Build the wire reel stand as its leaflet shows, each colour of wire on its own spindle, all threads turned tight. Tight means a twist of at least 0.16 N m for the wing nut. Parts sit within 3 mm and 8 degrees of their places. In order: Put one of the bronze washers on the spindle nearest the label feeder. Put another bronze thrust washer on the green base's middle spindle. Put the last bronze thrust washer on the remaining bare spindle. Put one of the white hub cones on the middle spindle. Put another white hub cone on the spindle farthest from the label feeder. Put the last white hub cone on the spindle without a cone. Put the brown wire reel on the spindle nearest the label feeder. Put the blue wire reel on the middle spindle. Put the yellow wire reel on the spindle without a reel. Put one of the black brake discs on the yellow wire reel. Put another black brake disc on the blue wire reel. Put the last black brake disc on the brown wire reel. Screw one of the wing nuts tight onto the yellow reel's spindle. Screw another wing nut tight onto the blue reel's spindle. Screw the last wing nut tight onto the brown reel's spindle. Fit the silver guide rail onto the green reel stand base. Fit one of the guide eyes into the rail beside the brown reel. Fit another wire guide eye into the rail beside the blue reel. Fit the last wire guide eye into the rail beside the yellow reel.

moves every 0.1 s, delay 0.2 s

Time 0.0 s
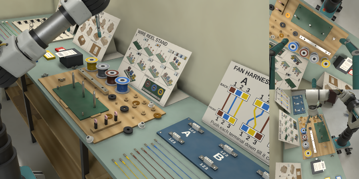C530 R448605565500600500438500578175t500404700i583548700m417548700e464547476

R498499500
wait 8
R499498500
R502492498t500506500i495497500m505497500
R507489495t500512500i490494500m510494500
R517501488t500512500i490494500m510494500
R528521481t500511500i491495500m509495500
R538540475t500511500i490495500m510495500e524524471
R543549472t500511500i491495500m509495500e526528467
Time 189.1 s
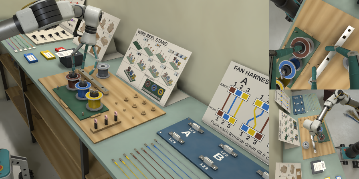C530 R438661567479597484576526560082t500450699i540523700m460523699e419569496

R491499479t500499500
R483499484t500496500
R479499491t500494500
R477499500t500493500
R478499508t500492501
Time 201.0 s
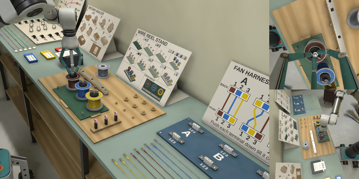C530 R427660555500600499597500476011t500489697i516506699m494504697e412550473

R500498502500497500500t500502500i494499499m502498499
R500498502500494500500t500499500i501500500m500500499
Rt500499500i501501500m499500500
R499496502t500498500i501501500m498501500
R499489502t500498500i501502500m498501500
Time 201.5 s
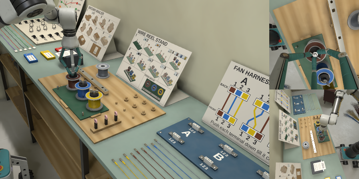C530 R427660555500600499598500480014t500488698i518506700m493504698e412551473

R500481504500498500500t500492500i504504500m492505500
R506476509500493500500t500490501i503504500m490506501
R514478516500486500500i500502500m494504501e501501508
R527490526500476500500t500489501i503503500m493504501
R536506532500467500500t500489501i508506500m490506501
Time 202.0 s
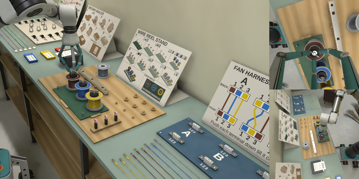C530 R428655556500600499599500486030t500478698i522510700m483510698e412550472

R543517537500461500500t500492501i507505500
R544522538500459500500m494503501e519541539
R541525535501461499500e516540535
R533525530501465499500t500501500e512536530
R524523521501472499500e509529524
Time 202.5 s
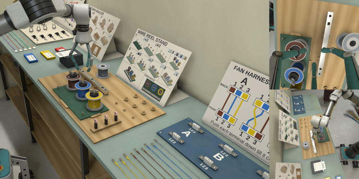C530 R442659569499600499595501530052t500467700i528516700m473516700e417560483

R515518514501480499500e507523515
R508511508501488499500e504514507
hold
hold
hold
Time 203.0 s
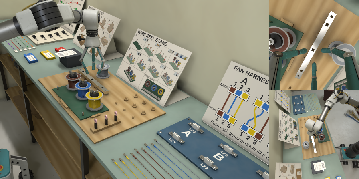C530 R450667576500600500581500558052t500468700i528516700m472516700e420570492

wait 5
R499498500
hold
hold
hold
R497507501499500500500
R496515500499499500500
R496525500
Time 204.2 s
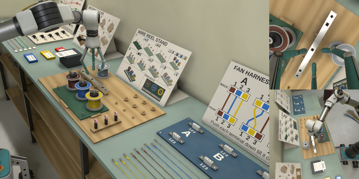C530 R451667576500600500581500559052t500468700i528516700m472516700e420570492

R497529500
R498527500
R498522500t500503500i497499500m503498500
R498514500t500509500i492496500m508495500
R498508500t500513500i489494500m511494500
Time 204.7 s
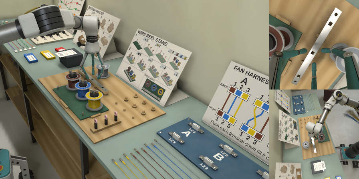C530 R450675576500600499580500560052t500468700i528516700m472516700e422575493

Rt500513500i489494500m511494500e500501503
Rt500501500i490494500m506497500
R499500501i501500499m506495499
Rt500510497i493494497m509493496
Rt500524492i481486491m521485490
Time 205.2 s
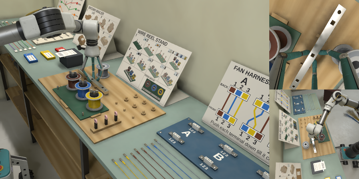C530 R450679576500600499580500560029t500478701i516512700m483512701e422576494

Rt500534487i468479484m531479483
Rt500536486i471477484m528476484
Rt500536486i481476488m519476488
R499496500t500533487i482475488m517474488
R499488500i483474488m517473488
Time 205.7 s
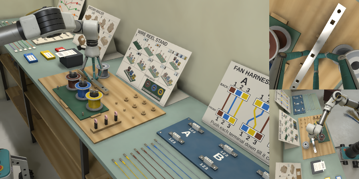C530 R450679576500600499580500560016t500480699i505510696m496510696e422576494

R498477499
R497460496i484474489m515473489
R494446490e494475484
R490439478t500535486i486474489m513473489e492468472
R484440466e491466461
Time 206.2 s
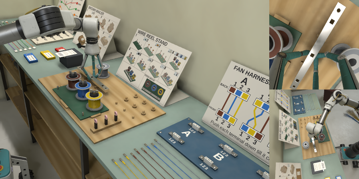C530 R450675576500600500580500560015t500478699i505509696m496509696e421574493

R479450452i487474489m512473489e491470448
R476462443i488474490m511472490e490476439
R473474436e489483433
R472483433i490474490m509472490e487489430
R471489431e485494430
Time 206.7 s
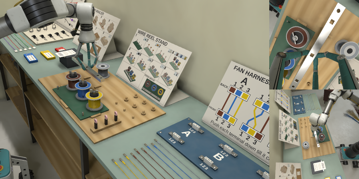C530 R445654563501600500580500560015t500477699i505508697m496508697e418561476

R471494432i491474491m507472491e483499430
R472507435e484507435
R474522441i492473491m507473491e487516441
R480539456e494521458
R486548471
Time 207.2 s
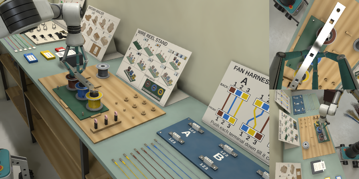C530 R435651536501600500580499560014t500476700i505507697m496507697e413558449

R491546485
R495537494t500538485m506473491
R497522498
R497511500
hold
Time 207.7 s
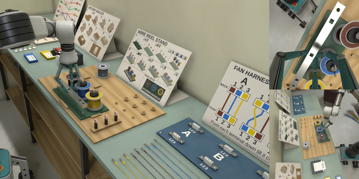C530 R431667524500600500580500560014t500476700i506507697m496507697e413566439

hold
hold
hold
R499499501
R499501502499500499500
R498503502498501499500
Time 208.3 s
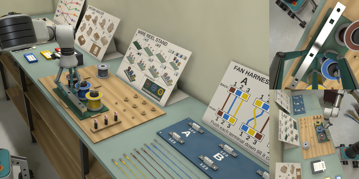C530 R430670524500600500580500560014t500476699i505506697m495507697e414568439

R498504502
R498504502
R498504501
R499505501t500539484i493474491
R498505500
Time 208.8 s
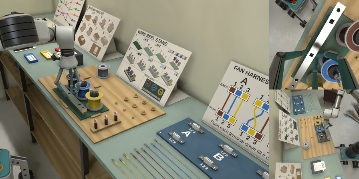C530 R430672524501600498581501559014t500476699i505506697m496507697e414568441

R499505500e503511497
R499505500e504515497
R499505501e504516495
R499505501
R499505501
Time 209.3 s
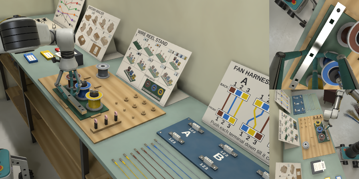C530 R430675524501600498581501559014t500476699i506506697m496506697e415570441

R499505501
R498505501
R498505501
R498505501t500521494i494491497m505491497
R499504500t500499500i500499500m500499500
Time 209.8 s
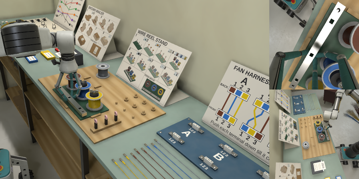C530 R430678524501600498581501559014t500476699i506506697m495506697e416573440

Ri501500500m499500500
Rt500498500i502500500m498500500
Rt500499500m498500500
Rt500498500i503501500m497501500
Rt500492500i515506501m485506501
Rt500490500i519508502m479508502
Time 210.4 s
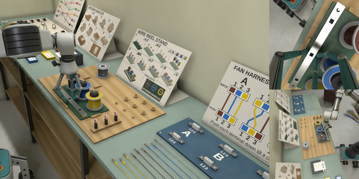C530 R430679524501600498581501559020t500473700i507508697m494508697e417574440

Rt500494500m484507502
Rt500500499i507503501m492503501
R498493501t500503500
R498484501t500504500i502500500
R500469498t500504500i496497500m505497500
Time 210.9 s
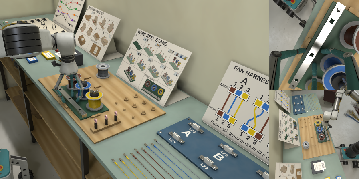C530 R430679524501600498581501559053t500464699i526516699m473516699e417574440

R504454493t500509500i491494500m510494500e487483486
R511449481t500512500i490494500m510494500e483485477
R521453467t500511500i496498500m504497500e479491467
R529465454t500505500i497498500m503498500e478502459
R535480444t500502499i496498499m504497499e478513455
